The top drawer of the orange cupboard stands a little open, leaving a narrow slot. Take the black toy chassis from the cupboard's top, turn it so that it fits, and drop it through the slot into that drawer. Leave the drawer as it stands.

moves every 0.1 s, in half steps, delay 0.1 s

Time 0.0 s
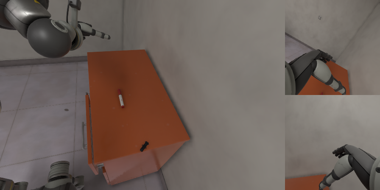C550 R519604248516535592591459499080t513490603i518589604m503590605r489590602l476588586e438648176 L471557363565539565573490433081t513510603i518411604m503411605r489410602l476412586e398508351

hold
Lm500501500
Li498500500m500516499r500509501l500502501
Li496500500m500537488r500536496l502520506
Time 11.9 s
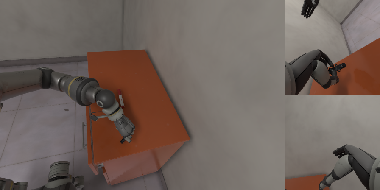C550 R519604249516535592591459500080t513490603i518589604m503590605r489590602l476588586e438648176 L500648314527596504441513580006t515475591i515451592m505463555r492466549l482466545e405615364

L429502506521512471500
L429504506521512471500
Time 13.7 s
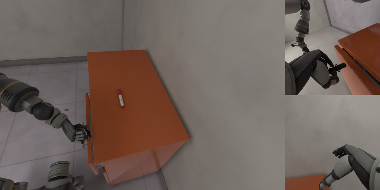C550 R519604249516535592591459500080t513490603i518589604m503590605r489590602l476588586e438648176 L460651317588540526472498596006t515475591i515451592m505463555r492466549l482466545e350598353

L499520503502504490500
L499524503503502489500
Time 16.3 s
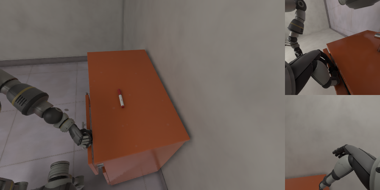C550 R519604248516535592591459499080t513490603i518589604m503590605r489590602l476588586e438648176 L462666318584548523474499596010t515478590i515447591m505463555r491464549l481465544e357604356

L497498499t497515500i498484499m500500505r500501502l501502503
L495496498t496517500i498483498m500500505r500500502l501501503
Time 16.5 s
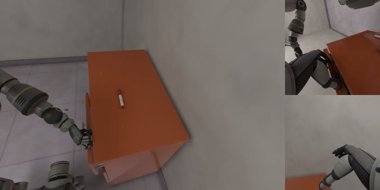C550 R519604248516535592591459499080t513490603i518589604m503590605r489590602l476588586e438648176 L461666318584548523474499596021t514485591i514438591m505464558r491465551l481465546e357604356

L490488498t497517504i499488503r500500502
L484476500t499518508i500494508m500500502
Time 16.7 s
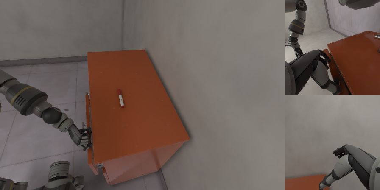C550 R519604248516535592591459500080t513490603i518589604m503590605r489590602l476588586e438648176 L461665318584548523474499596037t512495591i513428590m505463561r491465552l482467548e356603355

L484456504t500509511i500494512m500500501r500500502l500500501
L489438508t500503509i501494511l500500501
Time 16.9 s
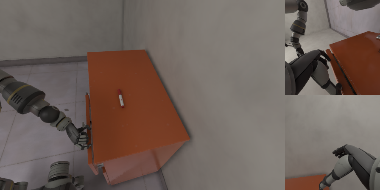C550 R519604249516535592591459499080t513490603i518589604m503590605r489590602l476588586e438648176 L459662318584549523474499596051t512506597i512423597m505463562r492466553l482466548e355601355

L497430515t501502504i500491506r500500502
L503432519i500492501
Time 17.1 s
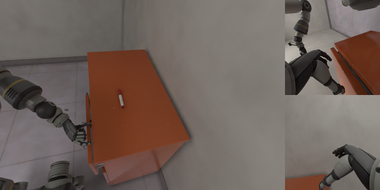C550 R519604248516535592591459499080t513490603i518589604m503590605r489590602l476588586e438648176 L458654319584549523474499597055t511508603i513417604m505463562r492465554l482466549e353595357

L507444517t501502500
L508460511r500501500l500501501
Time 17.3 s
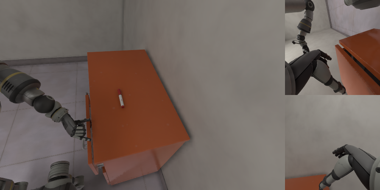C550 R519604248516535592591459499080t513490603i518589604m503590605r489590602l476588586e438648176 L458647321584549523474499597060t512509603i512412604m505463562r492466555l482466549e353588359

L506478506t500501500
hold
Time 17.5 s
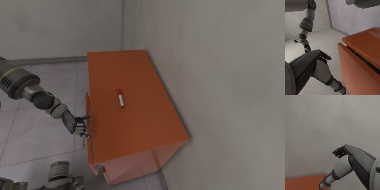C550 R519604248516535592591459499080t513490603i518589604m503590605r489590602l476588586e438648176 L459644322584549523474499597060t512510603i512412604m505463562r492466555l482467550e354584361

hold
hold
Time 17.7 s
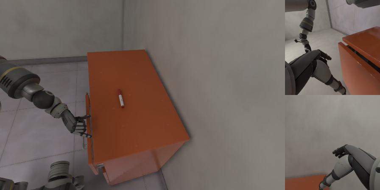C550 R519604248516535592591459499080t513490603i518589604m503590605r489590602l476588586e438648176 L459643322584549523474499596061t512511603i512412604m505463562r492466555l482467550e354584361

hold
hold
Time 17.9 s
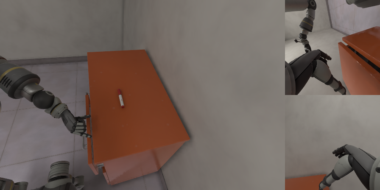C550 R519604248516535592591459499080t513490603i518589604m503590605r489590602l476588586e438648176 L459643322584548523474499596061t512511603i512412604m505463562r492467555l482467550e354584361

hold
hold
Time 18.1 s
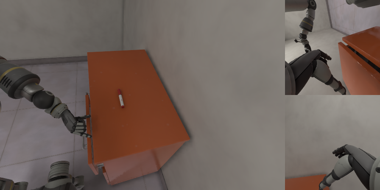C550 R519604248516535592591459499080t513490603i518589604m503590605r489590602l476588586e438648176 L459643322584548524474499596061t512511603i512412604m505463562r492467555l482467550e353584361

hold
hold
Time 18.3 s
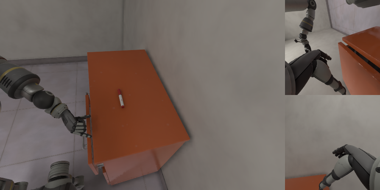C550 R519604248516535592591459499080t513490603i518589604m503590605r489590602l476588586e438648176 L459643322584548524474499596061t512511603i512412604m505463562r492467555l482467550e353584361

hold
hold
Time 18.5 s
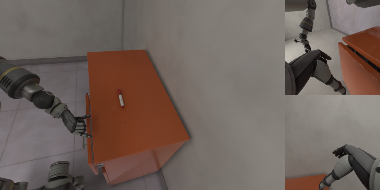C550 R519604248516535592591459499080t513490603i518589604m503590605r489590602l476588586e438648176 L459643322584548524474499596061t512511603i512412604m505463562r492467555l482467550e353584361

hold
hold
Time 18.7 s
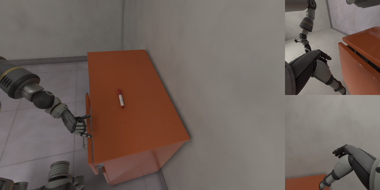C550 R519604248516535592591459499080t513490603i518589604m503590605r489590602l476588586e438648176 L459643322584548524474499596061t512511603i512412604m505463562r492467555l482467550e353584361

done
